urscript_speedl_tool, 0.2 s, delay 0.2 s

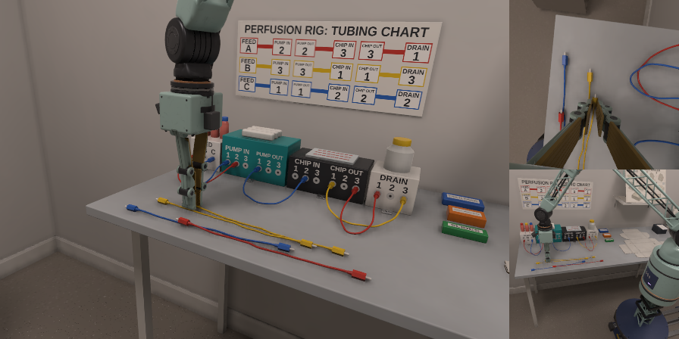R -127 317 711, 0 100 -1, 46 1 89, 12. Base. Camera 343, 2 32 95, 100 -6 0

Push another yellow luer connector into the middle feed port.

speedl(in_tool([0.079, 0.094, -0.054, -0.01, 0.01, 0.66]), a=5)
rq_move(254)
set_base([0.000, 0.000, 0.00])
